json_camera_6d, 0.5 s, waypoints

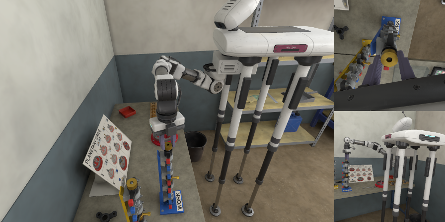R 3 124 652, 3 84 54, 92 -23 31, 30. Base. Camera 845, -3 -84 -54
{"arm": {"position": [0.003, 0.124, 0.652], "rotation": [-0.380, -0.489, 0.785, 0.924, -0.225, 0.308], "gripper": 0.030}, "base": [0.000, 0.000, 0.000]}

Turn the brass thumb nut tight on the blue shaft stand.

{"arm": {"position": [0.003, 0.125, 0.653], "rotation": [-0.966, -0.112, 0.231, 0.255, -0.525, 0.812], "gripper": 0.045}, "base": [-0.001, 0.000, 0.000]}
